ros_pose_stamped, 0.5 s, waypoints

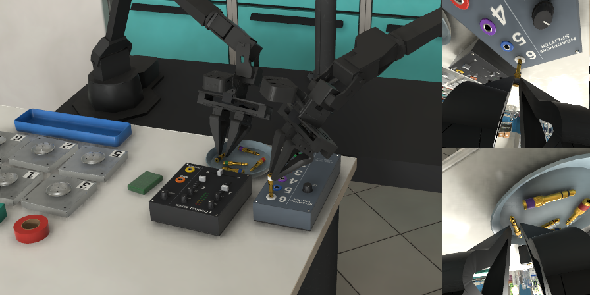R 360 -79 919, 54 -12 -83, 20 98 -1, 14. L 527 71 989, 39 -51 -77, 80 60 0, 8. Camera 1536 362 1623, -82 -31 -49, -33 94 -5
right_pose: {position: {x: 0.3605, y: -0.0792, z: 0.9193}, orientation: {x: 0.094, y: 0.953, z: -0.033, w: 0.288}}
right_gripper: {position: 0.0139}
left_pose: {position: {x: 0.5271, y: 0.0711, z: 0.9885}, orientation: {x: 0.419, y: 0.842, z: -0.150, w: 0.306}}
left_gripper: {position: 0.0077}

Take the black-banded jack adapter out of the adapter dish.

right_pose: {position: {x: 0.3608, y: -0.0789, z: 0.9193}, orientation: {x: 0.096, y: 0.952, z: -0.032, w: 0.288}}
right_gripper: {position: 0.0000}
left_pose: {position: {x: 0.5270, y: 0.0711, z: 0.9873}, orientation: {x: 0.419, y: 0.841, z: -0.150, w: 0.307}}
left_gripper: {position: 0.0000}
